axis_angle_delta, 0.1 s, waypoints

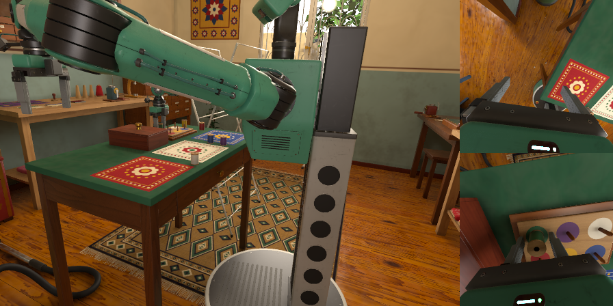R 693 -414 824, 0 0 -100, -17 -98 0, 52. L 620 352 1040, 0 0 -100, 0 -100 0, 110. Base. Camera 26 936 1148, 19 -94 -29, -98 -21 4

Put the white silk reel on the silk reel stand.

right position: 0.0 0.0 3.8; rotation: 0.26 -0.44 0.86 0.5
left position: 0.0 0.0 0.0; rotation: 0.74 -0.66 -0.13 0.1
base: 0.0 0.0 0.0
